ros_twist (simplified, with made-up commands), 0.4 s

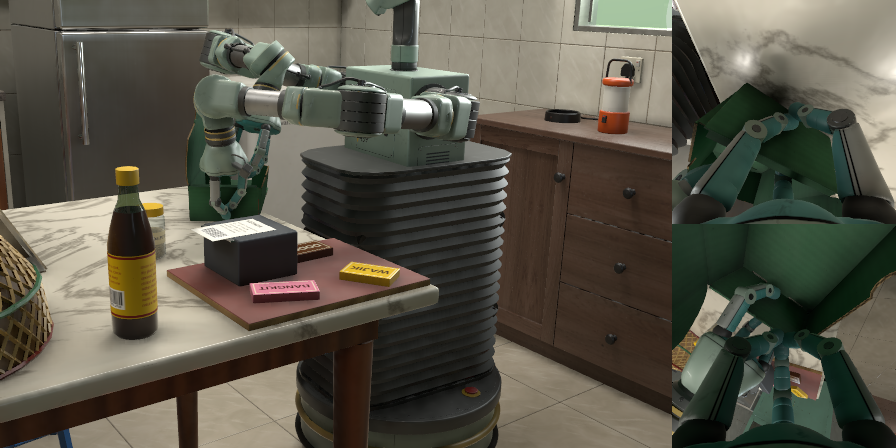R 492 108 101, 38 25 -89, -82 54 -19, 0, tips 0 -8 147, 4 4 144, -9 2 148. L 538 121 28, -17 -13 -98, 81 55 -22, 17, tips 0 15 146, -9 5 141, -20 -14 146. Base. Camera 1194 1570 453, -51 -81 -27, -85 53 2

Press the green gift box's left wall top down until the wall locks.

right_twist: {linear: {x: -0.004, y: -0.016, z: 0.012}, angular: {x: 0.37, y: 0.43, z: -0.05}}
right_gripper: {position: 0.000}
right_thumb: {thumb_x: 0.000, thumb_y: 0.000, thumb_z: 0.000}
right_index: {index_x: 0.000, index_y: 0.000, index_z: 0.000}
right_middle: {middle_x: 0.000, middle_y: 0.000, middle_z: 0.000}
left_twist: {linear: {x: -0.005, y: -0.003, z: 0.000}, angular: {x: 0.03, y: 0.10, z: 0.46}}
left_gripper: {position: 0.003}
left_thumb: {thumb_x: 0.000, thumb_y: 0.000, thumb_z: 0.000}
left_index: {index_x: 0.000, index_y: 0.000, index_z: 0.000}
left_middle: {middle_x: 0.000, middle_y: 0.000, middle_z: 0.000}
cmd_vel: {linear: {x: 0.000, y: 0.000}, angular: {z: 0.000}}
